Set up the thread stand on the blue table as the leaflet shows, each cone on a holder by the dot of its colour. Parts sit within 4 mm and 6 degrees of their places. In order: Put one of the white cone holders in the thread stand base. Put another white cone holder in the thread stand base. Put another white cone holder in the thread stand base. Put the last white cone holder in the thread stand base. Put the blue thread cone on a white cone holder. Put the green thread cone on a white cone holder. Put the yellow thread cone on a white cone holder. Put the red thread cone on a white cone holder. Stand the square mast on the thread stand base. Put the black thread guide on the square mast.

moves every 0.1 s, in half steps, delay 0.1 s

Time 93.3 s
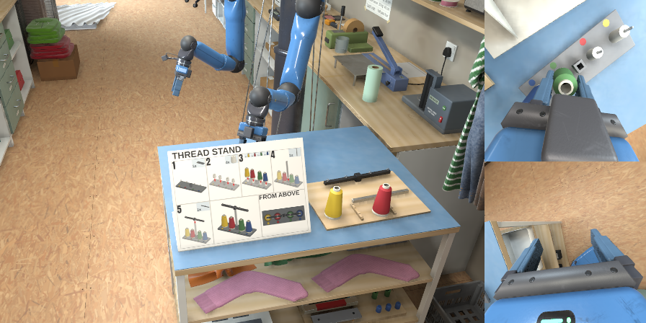C534 R424733735471591471482524595094e493719798 L505733592480591462412500547048e549707682

hold
L500498500
L500482500
L500460500
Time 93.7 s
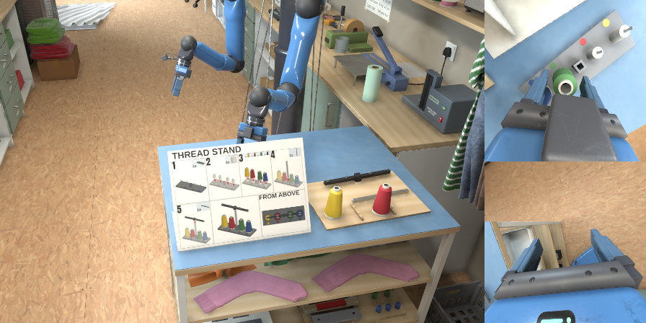C534 R423733735471591471482524595094e493719798 L505732592480591462412500547064e549707682

L508440503
L521430507500498500500
L548440512500496500500
L578462517500496500500
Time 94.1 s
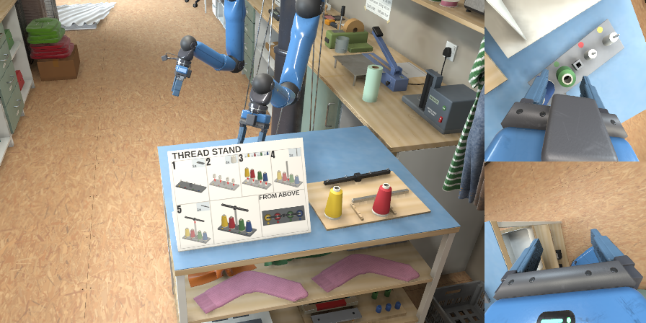C534 R423733735471591471482524595094e493719798 L511718594481590462411500546064e550706679

L593480513500496500500
L598486503499494501500
L599490493500492500500
L598492483500492500500
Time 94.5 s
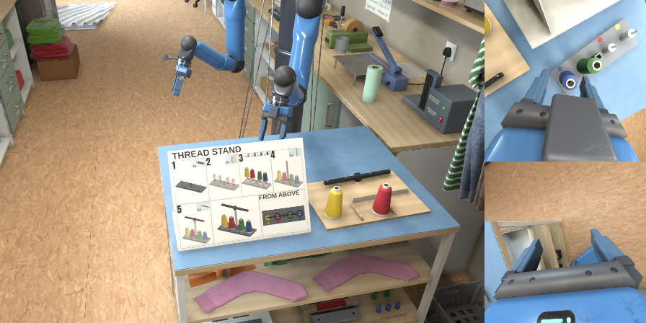C534 R424733735471591471482524595094e493719798 L532714594482590460409500542064e558708680

L595494472499492499500
L591496462497492500500
L587496455499490501500
L583498448500490500500
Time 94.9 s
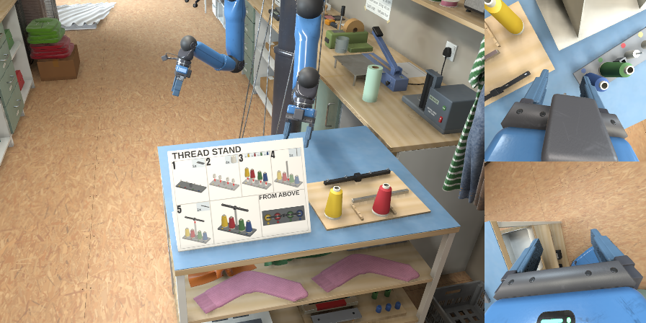C534 R423733735471591471482524595094e493719798 L552713586484590458407500536064e566706676

L577498436499492499500
L570500429497492500500
L561502425497490500500
L555504419497490500500
